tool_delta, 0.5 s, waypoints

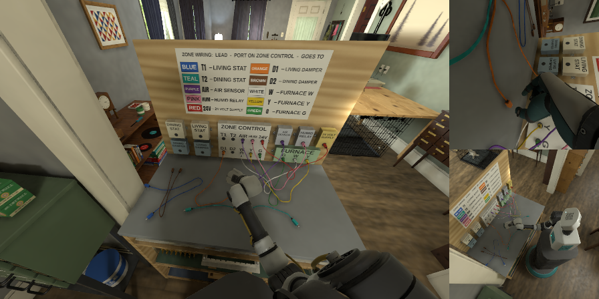R 68 646 529, 32 73 60, -88 1 47, 17, tips 15 24 125, 15 70 126, 7 43 74, -10 40 66, -21 39 60. Base. Head -25 39. Camera 1556, 0 63 78, 100 0 0

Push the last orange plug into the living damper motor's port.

R505500514500500500500t500500500i500500499m500500500r500500500l500500499 B500500500
